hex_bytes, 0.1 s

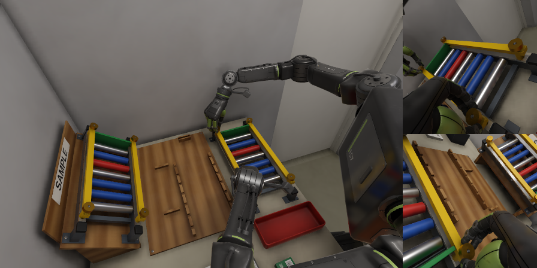R 28 688 744, 0 100 0, -66 0 -75, 17, tips 12 31 124, 25 63 126, 6 64 125, -10 41 60, -21 41 55. L 123 689 421, 0 100 0, -20 0 -98, 19, tips 16 -30 124, 23 -65 126, 6 -63 125, -10 -40 61, -21 -40 55. Base. Camera 782, -5 70 72, 100 6 0

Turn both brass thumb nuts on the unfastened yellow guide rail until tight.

8098038007F8805916FA48057FF80E8008008008008008008038067ED7F58017EE7FA8008007F57FC917F8B8027DF7E77FD8247ED7FC8137F38017FA7ED7FF7F87F0800800800
